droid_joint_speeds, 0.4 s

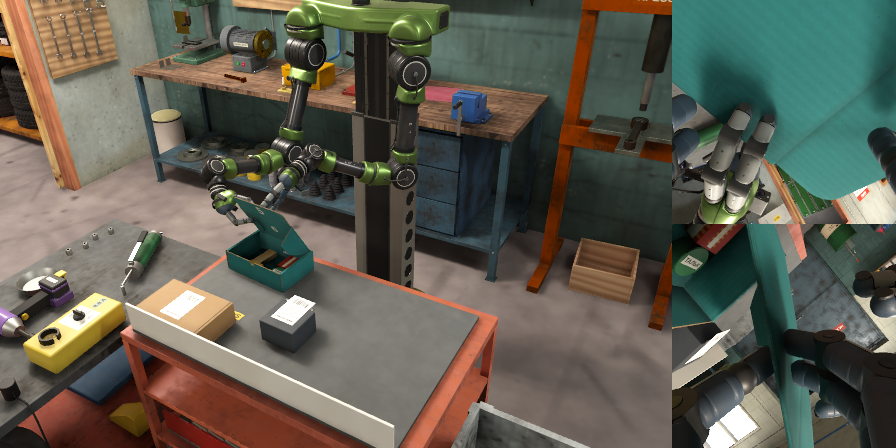R joints 8 15 89 49 -78 -135, 583 -77 1003, -11 96 -27, -82 7 57, 2, tips 0 -11 144, 12 7 143, -12 9 145. L joints -40 -3 118 -60 -55 -94, 553 -33 1045, 72 -29 -64, 68 49 54, 108, tips 0 63 146, 12 -62 147, -12 -62 147. Torso joints 674. Base. Camera 1722 1178 1968, -67 -53 -52, -60 80 -4

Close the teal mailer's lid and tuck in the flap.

[0.00, 0.00, 0.00, 0.00, 0.00, 0.00, 1.00, 0.000, 0.000, 0.000, 0.000, 0.000, 0.000, 0.000, 0.000, 0.000, -0.01, 0.04, -0.27, -0.36, 0.79, -0.44, 0.07, 0.000, 0.008, 0.000, 0.000, -0.006, 0.000, 0.000, -0.008, 0.000, 0.000, 0.000, 0.000, 0.000]
